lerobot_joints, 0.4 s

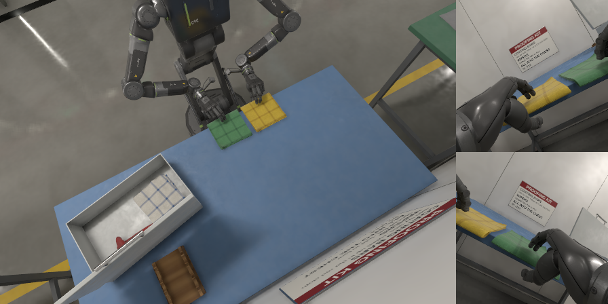R joints 23 42 -89 109 -64 -70 116, 375 -108 852, 70 17 -70, 71 0 71, 50, tips 15 14 124, 23 79 125, 6 79 125, -10 40 66, -21 39 59. L joints 39 39 -109 109 -56 -82 122, 377 98 852, 70 -17 -70, -71 0 -71, 50, tips 15 -15 124, 24 -79 125, 6 -79 125, -10 -40 66, -21 -39 59. Torso joints 390. Base. Camera 1015 -341 2019, -36 13 -92, 49 87 -6
{"right_j1.pos": 22.6, "right_j2.pos": 42.0, "right_j3.pos": -88.7, "right_j4.pos": 109.3, "right_j5.pos": -64.0, "right_j6.pos": -70.3, "right_j7.pos": 115.8, "right_grip.pos": 52, "right_thumb_x.pos": 14.8, "right_thumb_y.pos": 14.3, "right_thumb_z.pos": 124.0, "right_index_x.pos": 23.4, "right_index_y.pos": 79.1, "right_index_z.pos": 125.1, "right_middle_x.pos": 6.4, "right_middle_y.pos": 79.3, "right_middle_z.pos": 125.1, "right_ring_x.pos": -9.9, "right_ring_y.pos": 40.3, "right_ring_z.pos": 65.7, "right_little_x.pos": -21.3, "right_little_y.pos": 39.2, "right_little_z.pos": 59.4, "left_j1.pos": 39.1, "left_j2.pos": 38.6, "left_j3.pos": -109.1, "left_j4.pos": 108.8, "left_j5.pos": -56.3, "left_j6.pos": -82.2, "left_j7.pos": 122.1, "left_grip.pos": 52, "left_thumb_x.pos": 15.1, "left_thumb_y.pos": -14.6, "left_thumb_z.pos": 124.2, "left_index_x.pos": 23.6, "left_index_y.pos": -79.1, "left_index_z.pos": 125.3, "left_middle_x.pos": 6.3, "left_middle_y.pos": -79.5, "left_middle_z.pos": 125.3, "left_ring_x.pos": -9.7, "left_ring_y.pos": -39.9, "left_ring_z.pos": 65.8, "left_little_x.pos": -21.2, "left_little_y.pos": -38.9, "left_little_z.pos": 59.3, "t1.pos": 390.2, "forward.pos": 0.0, "left.pos": 0.0, "turn_left.pos": 0.0}

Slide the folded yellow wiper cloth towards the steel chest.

{"right_j1.pos": 24.3, "right_j2.pos": 41.2, "right_j3.pos": -87.5, "right_j4.pos": 107.1, "right_j5.pos": -62.3, "right_j6.pos": -68.1, "right_j7.pos": 116.4, "right_grip.pos": 52, "right_thumb_x.pos": 14.7, "right_thumb_y.pos": 14.0, "right_thumb_z.pos": 124.0, "right_index_x.pos": 24.4, "right_index_y.pos": 79.1, "right_index_z.pos": 125.1, "right_middle_x.pos": 6.4, "right_middle_y.pos": 79.4, "right_middle_z.pos": 126.1, "right_ring_x.pos": -9.9, "right_ring_y.pos": 40.4, "right_ring_z.pos": 65.0, "right_little_x.pos": -20.7, "right_little_y.pos": 39.3, "right_little_z.pos": 59.4, "left_j1.pos": 41.3, "left_j2.pos": 37.6, "left_j3.pos": -109.1, "left_j4.pos": 106.4, "left_j5.pos": -54.3, "left_j6.pos": -80.5, "left_j7.pos": 123.4, "left_grip.pos": 53, "left_thumb_x.pos": 15.1, "left_thumb_y.pos": -13.6, "left_thumb_z.pos": 124.2, "left_index_x.pos": 23.7, "left_index_y.pos": -78.7, "left_index_z.pos": 125.3, "left_middle_x.pos": 6.3, "left_middle_y.pos": -79.0, "left_middle_z.pos": 125.1, "left_ring_x.pos": -9.7, "left_ring_y.pos": -39.9, "left_ring_z.pos": 65.6, "left_little_x.pos": -21.4, "left_little_y.pos": -39.3, "left_little_z.pos": 59.0, "t1.pos": 389.9, "forward.pos": 0.0, "left.pos": 0.0, "turn_left.pos": 0.0}
